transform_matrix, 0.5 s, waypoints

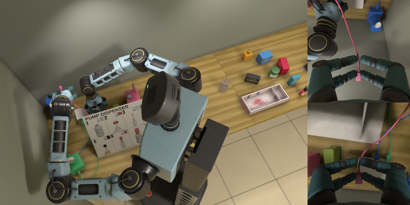R 524 -69 112, -12 9 -99, 59 81 0, 3, tips 19 -10 109, 19 10 109, -19 13 111, -19 -13 111. L 595 18 385, 58 -48 -66, 63 77 0, 3, tips 19 10 109, 19 -10 109, -19 -11 110, -19 11 110. Base. Camera -97 356 1472, 24 -40 -89, -88 -46 -3
right matrix: -0.801 0.587 -0.121 0.524 0.580 0.810 0.088 -0.069 0.149 0.001 -0.989 0.112; gripper: 0.003; thumb: 0.019 -0.010 0.109; index: 0.019 0.010 0.109; middle: -0.019 0.013 0.111; ring: -0.019 -0.013 0.111
left matrix: -0.509 0.634 0.582 0.595 0.418 0.774 -0.476 0.018 -0.752 0.001 -0.659 0.385; gripper: 0.003; thumb: 0.019 0.010 0.109; index: 0.019 -0.010 0.109; middle: -0.019 -0.011 0.110; ring: -0.019 0.011 0.110
base: 0.000 0.000 0.000

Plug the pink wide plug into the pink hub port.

right matrix: -0.728 0.670 -0.147 0.507 0.658 0.742 0.127 -0.017 0.194 -0.004 -0.981 0.052; middle: -0.019 -0.011 0.085; ring: -0.019 0.011 0.085
left matrix: -0.509 0.636 0.580 0.595 0.419 0.772 -0.478 0.018 -0.752 0.000 -0.659 0.385; middle: -0.019 0.011 0.087; ring: -0.019 -0.011 0.087
